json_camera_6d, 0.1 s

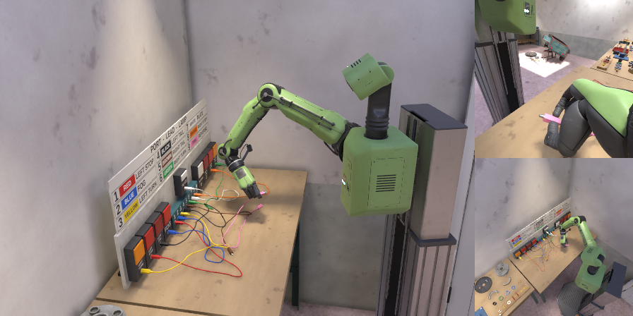R 89 152 1669, 52 78 33, 12 32 -94, 2, tips 18 33 106, 18 57 108, 7 43 66, -10 41 59. Base. Camera 877, -4 -92 -39
{"arm": {"position": [0.089, 0.152, 1.669], "rotation": [0.844, -0.532, -0.071, 0.122, 0.320, -0.940], "gripper": 0.002, "thumb": [0.018, 0.033, 0.106], "index": [0.018, 0.057, 0.108], "middle": [0.007, 0.043, 0.066], "ring": [-0.010, 0.041, 0.059]}, "base": [0.000, 0.000, 0.000]}

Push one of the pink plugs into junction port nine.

{"arm": {"position": [0.089, 0.130, 1.661], "rotation": [0.845, -0.530, -0.071, 0.125, 0.326, -0.937], "gripper": 0.000, "thumb": [0.018, 0.035, 0.105], "index": [0.019, 0.053, 0.106], "middle": [0.007, 0.043, 0.066], "ring": [-0.010, 0.041, 0.059]}, "base": [0.000, 0.000, 0.000]}
